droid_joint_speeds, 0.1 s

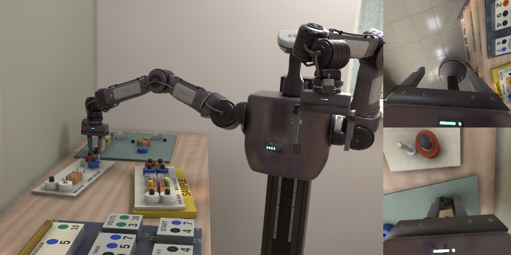R joints 17 114 -102 47 -15 65 58, 4 -842 28, 0 0 -100, 22 -98 0, 32. L joints 156 5 -143 76 -84 72 130, 493 137 318, 0 0 -100, 0 -100 0, 110. Torso joints 612. Base. Camera 1528 207 560, -91 -36 -22, -37 93 5

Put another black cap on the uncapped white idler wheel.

[0.00, 0.00, 0.00, 0.00, 0.00, 0.00, 0.00, 0.75, 0.00, 0.00, 0.00, 0.00, 0.00, 0.00, 0.00, 0.00, 0.000, 0.000, 0.000, 0.00]
